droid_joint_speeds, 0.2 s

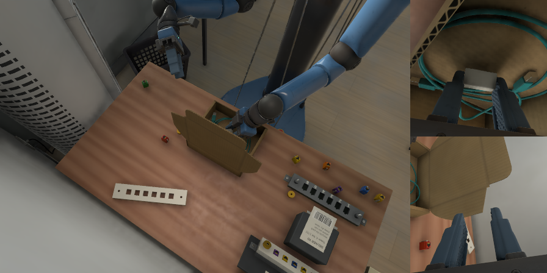R joints 24 -3 116 68 -82 43, 519 -189 272, 63 72 -28, 37 3 93, 32. L joints -18 2 93 17 -71 -37, 494 15 37, 29 -39 -88, 80 60 0, 37. Torso joints 721. Base. Camera 875 191 944, -32 -25 -92, -60 80 -1

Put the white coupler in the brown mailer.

[0.02, -0.01, -0.01, 0.02, 0.01, 0.00, 0.66, -0.01, 0.03, -0.13, 0.01, 0.09, -0.04, 0.67, 0.000, 0.000, 0.000, 0.00]
